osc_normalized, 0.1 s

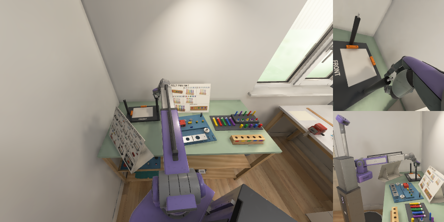R 647 -471 1022, 0 0 -100, 99 -16 0, 0, tips 8 34 122, 22 63 122, 6 35 80, -8 31 74, -18 32 65. Base. Head -49 44. Camera 11 107 1667, 48 -54 -69, -75 -66 0

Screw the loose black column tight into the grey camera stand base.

[0.000, 0.000, 0.000, 0.000, 0.000, 0.000, 1.00, 0.000, 0.000, 0.000, -0.010, 0.001, 0.000, 0.000, 0.000, 0.000, 0.000, 0.000, 0.000, 0.000, 0.000, 0.000, 0.000, 0.000, 0.000, 0.000, 0.000]
